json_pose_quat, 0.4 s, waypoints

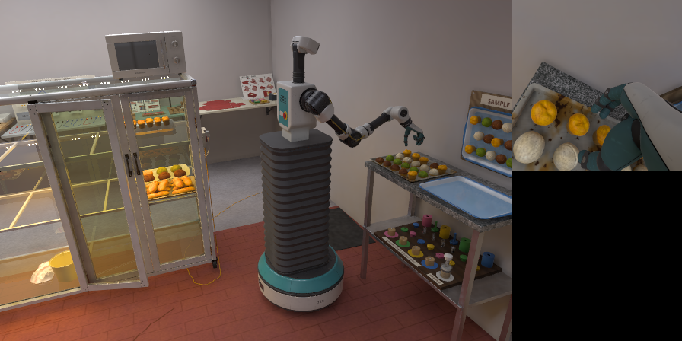R 643 -173 112, 0 0 -100, 98 -20 0, 56, tips 15 12 124, 24 82 125, 6 82 125, -9 40 66, -21 39 60. Base. Camera -827 -1784 807, 28 88 -38, 95 -32 -5
{"arm": {"position": [0.643, -0.173, 0.112], "rotation": [0.001, 0.775, 0.632, 0.000], "gripper": 0.056, "thumb": [0.015, 0.012, 0.124], "index": [0.024, 0.082, 0.125], "middle": [0.006, 0.082, 0.125], "ring": [-0.009, 0.040, 0.066], "little": [-0.021, 0.039, 0.060]}, "base": [0.000, 0.000, 0.000]}

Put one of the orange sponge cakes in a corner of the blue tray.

{"arm": {"rotation": [0.002, 0.775, 0.632, 0.000], "thumb": [0.015, 0.011, 0.124], "index": [0.024, 0.083, 0.125], "little": [-0.021, 0.039, 0.059]}, "base": [0.019, 0.008, 0.000]}
